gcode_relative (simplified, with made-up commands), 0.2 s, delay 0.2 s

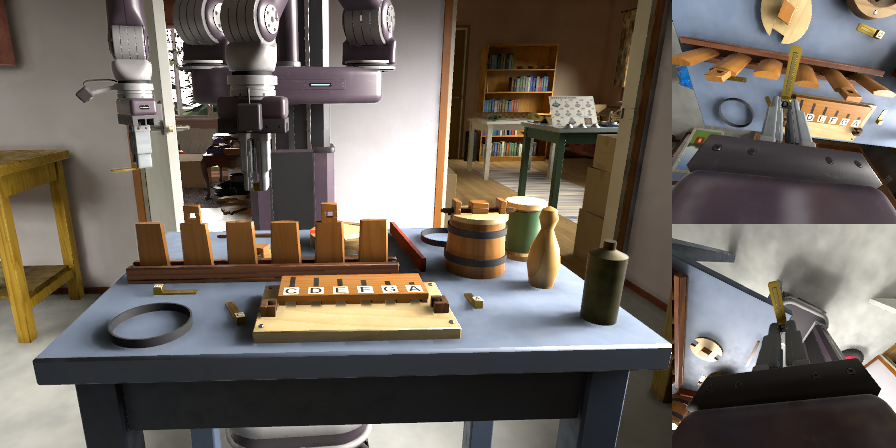R 253 -296 161, 1 -1 -100, -82 -57 0, 11. L 530 -44 167, 0 -1 -100, 9 100 -1, 11. Base. Camera 1230 18 299, -96 8 -28, 8 100 -1

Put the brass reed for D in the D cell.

T1 G91 G1 X-0.7 Y-0.9 Z-0.2 A0.0 B0.0 C0.0 S0.0
T2 G91 G1 X-0.7 Y-0.9 Z0.3 A0.0 B0.0 C0.0 S0.0
M100 (base) 2.5 8.7 0.0
